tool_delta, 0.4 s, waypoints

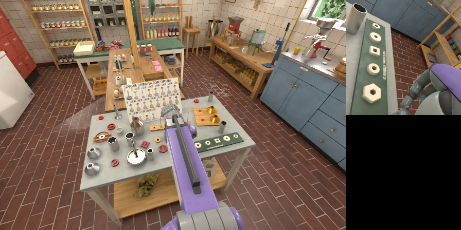R 95 710 585, 0 100 0, 96 0 -26, 0, tips 18 39 103, 20 53 103, 7 32 73, -8 29 66, -17 31 59. Base. Camera 833, 0 67 74, 100 0 0

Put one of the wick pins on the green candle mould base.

R500500507t500503498i500496498m500500500r500500499l501500501
